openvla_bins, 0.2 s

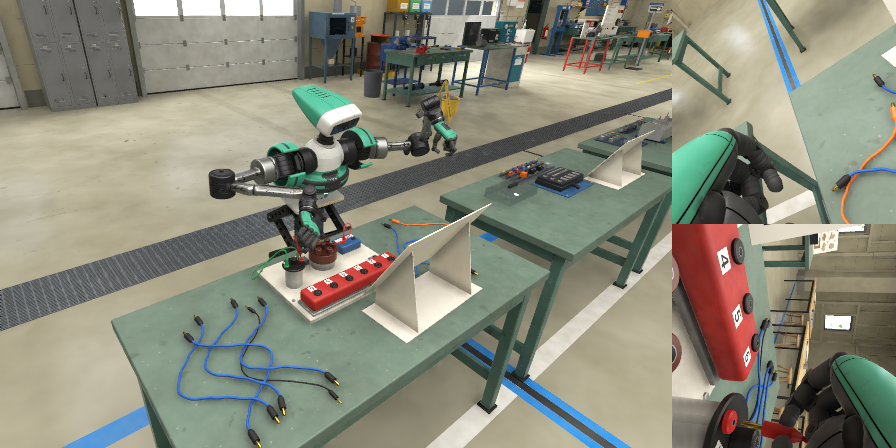R -128 92 1418, -56 81 -18, 64 29 -71, 1, tips 17 35 107, 19 56 108, 6 45 63, -10 43 56, -22 42 51. L 448 -287 1785, -5 88 48, -73 -36 58, 16, tips 18 -25 106, 17 -68 108, 6 -44 74, -10 -40 66, -21 -39 60. Base. Camera 917, 4 -88 -48

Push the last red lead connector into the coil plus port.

127 131 129 130 128 129 0 128 128 128 128 128 128 128 128 128 128 128 128 128 128 128 128 128 128 128 128 128 42 128 128 128 128 128 128 128 128 128 128 128 128 128 128 128 128 128 128
